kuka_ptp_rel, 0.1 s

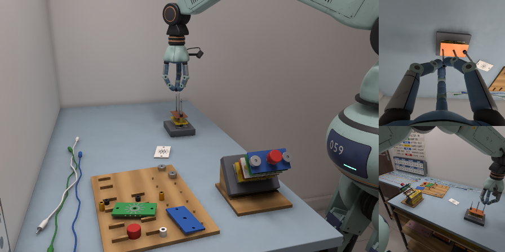R joints 50 56 59 4 63 -116, 422 -507 159, 1 0 -100, 43 90 1, 6, tips 0 -7 146, 12 6 147, -11 6 147. Torso joints 320. Base. Camera 708 654 405, -26 -91 -32, -96 28 0

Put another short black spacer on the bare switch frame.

PTP_REL {A1 0.01, A2 0.45, A3 -0.20, A4 0.01, A5 -0.24, A6 -0.03}
GRIP(0.0)
